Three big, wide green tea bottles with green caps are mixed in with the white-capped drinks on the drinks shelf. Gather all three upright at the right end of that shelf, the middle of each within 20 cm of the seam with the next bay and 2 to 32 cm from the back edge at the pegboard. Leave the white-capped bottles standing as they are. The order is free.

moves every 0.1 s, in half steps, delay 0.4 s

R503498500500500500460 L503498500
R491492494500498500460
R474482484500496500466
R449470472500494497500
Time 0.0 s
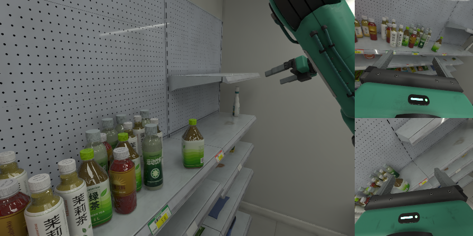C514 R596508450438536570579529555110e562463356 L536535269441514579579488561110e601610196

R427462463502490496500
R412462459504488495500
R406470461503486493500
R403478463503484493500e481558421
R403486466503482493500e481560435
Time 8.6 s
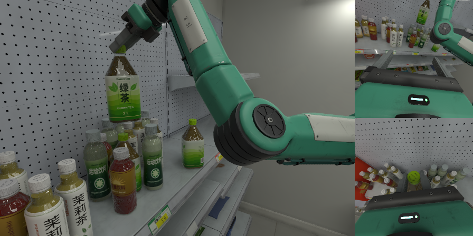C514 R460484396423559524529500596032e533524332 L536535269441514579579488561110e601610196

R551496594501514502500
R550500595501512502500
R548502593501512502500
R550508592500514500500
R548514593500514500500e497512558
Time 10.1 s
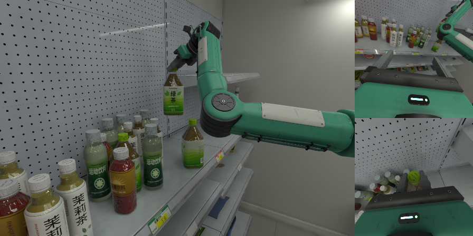C514 R494500474435558549560500580032e529526375 L536535269441514579579488561110e602610196

R517588532501510502500
R515592521500508500500
R512594514500506500500
R510586508501506502500
R508574501
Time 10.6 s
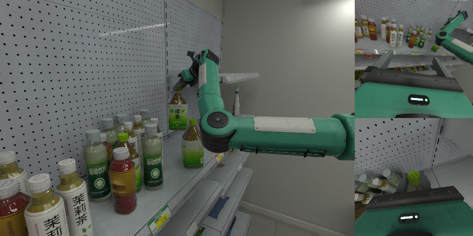C514 R499523491440558555568500574032e530540383 L536535269441515579579488561110e602610196

R506552498500502500500
R507532495
R507512495
R507500495
hold
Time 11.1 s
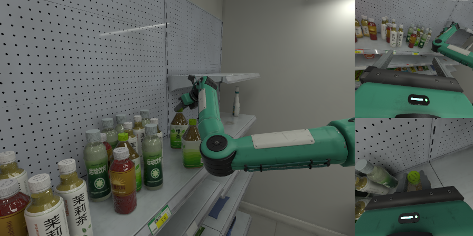C514 R500549495443558558571500570032e531556380 L536535269441515579579488561110e602610196

hold
hold
R503502498499502498534
hold
hold
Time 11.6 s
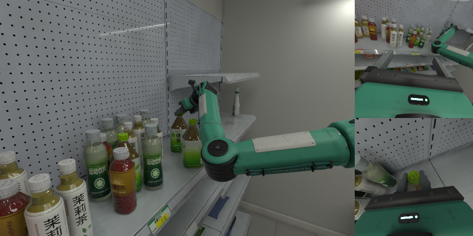C514 R501553495443558558571500570032e531560379 L536535269441514579579488561110e602610196

hold
hold
hold
R504490495
R510480490
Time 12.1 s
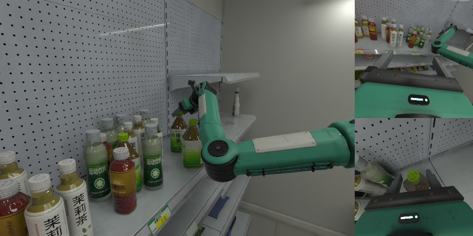C514 R501553495444559558572500569066e531560379 L536535269441514579579488561110e602610196

R517468483
R521456478
R523452477e497488495
R524456478
R520466483
R510482490
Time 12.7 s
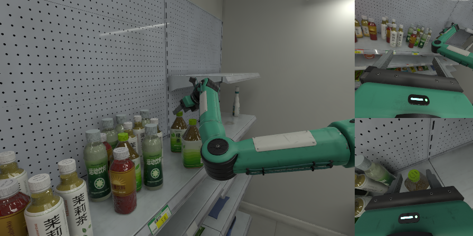C514 R503549492444559558572500569066e531558378 L536535269441514579579488561110e602610196

hold
hold
hold
hold
hold
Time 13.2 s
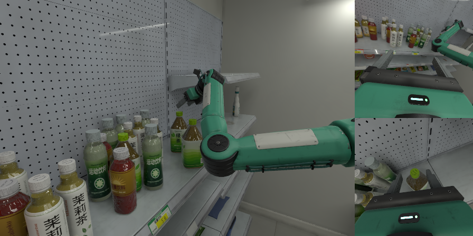C514 R507541488444559558572500569066e530555377 L536535269441514579579488561110e601610196

R503496498
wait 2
R508496484500498500500
R515492470500496500500
R524488447501494502500
R534484427501492502500
R539484414502490499500
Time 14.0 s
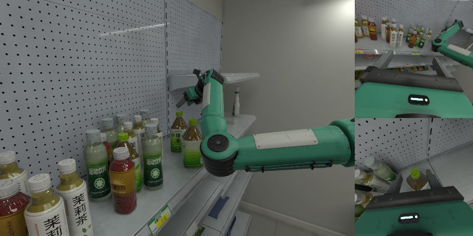C514 R507541488444559558572500570066e530555377 L536535269441514579579488561110e601610196

R541484405500488500500
R541486405500490500500
R540488411e500494431
R531494426e500480424
R523496442e502488437
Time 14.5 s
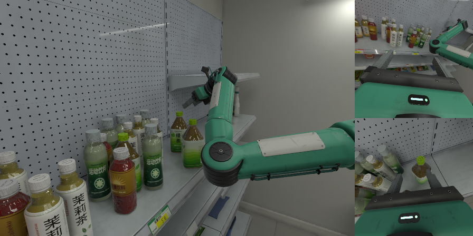C514 R514538470439558554566500575066e529556367 L536535269441514579579488561110e601610196

R514498468e503498466
Re502500489
hold
hold
hold
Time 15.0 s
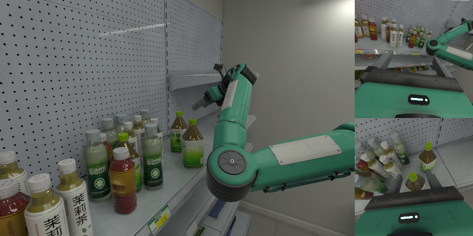C514 R523536450437557553564500577066e530554349 L536535268441514579579488561110e601610196

hold
R497510500
R490526502
R483542507
R479550512
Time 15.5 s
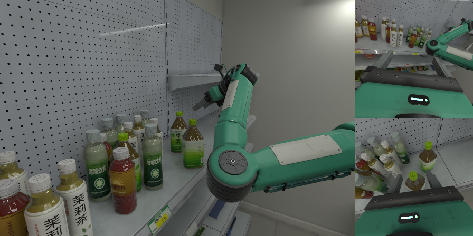C514 R523537450437558552564500577066e530554348 L536535269441514579579488561110e601610196

R480548514
R485538513
R488528511
R493518507
R498510504
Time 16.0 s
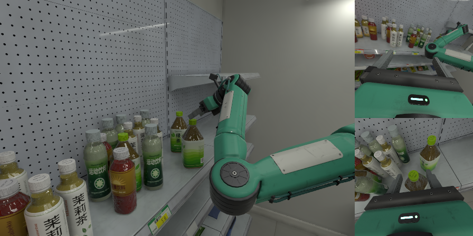C514 R518547452437558552564500577066e531560346 L536535269441514579579488561110e601610196

hold
hold
R503496498500500500460
R503496498500500500460
R503498500500500500460
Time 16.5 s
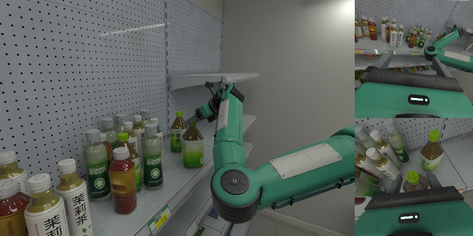C514 R515553454437558552564500577066e532565346 L536535269441514579579488561110e601610196

R503498500500500500460
hold
hold
R506496501
R504484499
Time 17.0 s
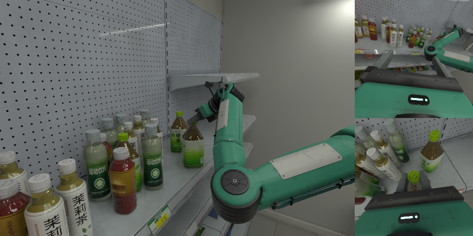C514 R515553454438558552564500577032e532565346 L536535268441514579579488561110e601610196

R503470500
R503456498
R508452494
R508464494
R507482495
hold
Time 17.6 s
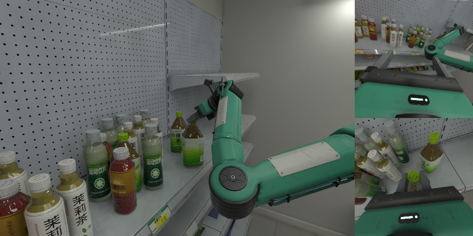C514 R514550455438559552564500577032e532563347 L536535269441515579579488561110e601610196

hold
hold
hold
hold
hold
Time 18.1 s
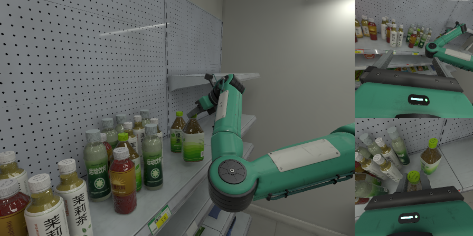C514 R515546455438559552564500577032e531559348 L536535269441514579579488561110e601609196

hold
R516488513501502502500
R530486533501506502500
R546488555501512502500
R559488573501518502500
R565488582501522502500
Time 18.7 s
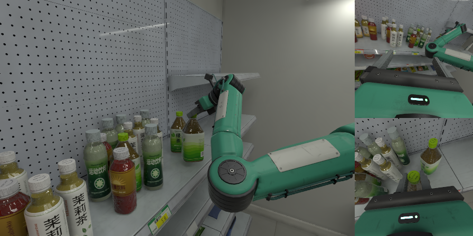C514 R515546455438558552564500577032e531560348 L536535269441514579579488561110e601609196

R564488584501526502500
R555488588503526500500
R539488590503526500500
R513500588501524502500
R490514580501520502500
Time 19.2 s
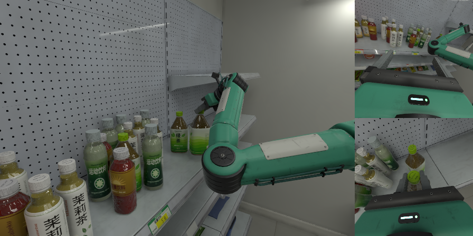C514 R526544472445558560573500568032e529557363 L536535269441514579579488561110e601609196

R482522557501512502500
R484526533501506502500
R492524510
R500514497
R504504492
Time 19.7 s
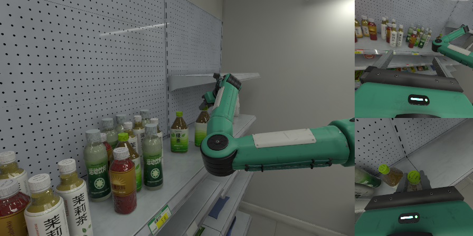C514 R532546497460558571587500549032e531556380 L536535269441514579579488561110e602610196

hold
hold
hold
R503504500497500500534
hold
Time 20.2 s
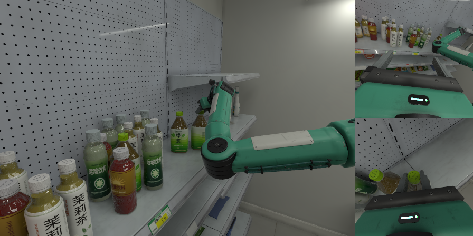C514 R529553502461558572588500547032e532559381 L536535268441514579579488561110e602610196

hold
hold
hold
hold
R505490494
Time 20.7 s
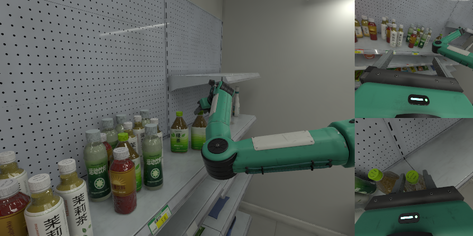C514 R529553503462558572588500547059e532560381 L536535269441514579579488561110e602610196

R508480487
R512468479
R516456474
R518452473
R518454473
